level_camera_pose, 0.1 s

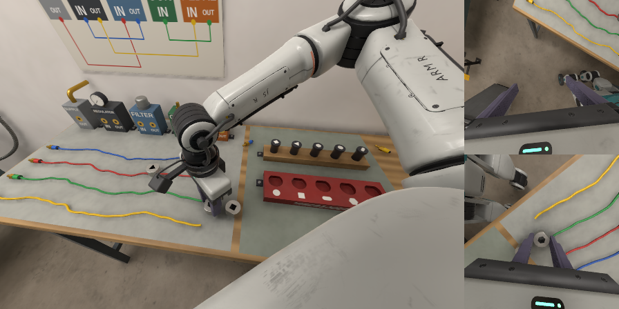R -58 412 206, 0 100 0, -63 0 78, 41. L -557 157 -42, 0 100 0, 88 0 47, 128. Base. Head -28 46. Camera 438, 0 72 69, 100 0 0
R485603301500600500437500578041 L361539240500600500588500547128 B500500500 E500500

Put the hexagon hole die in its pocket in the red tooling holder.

R486602301500600500439500579028
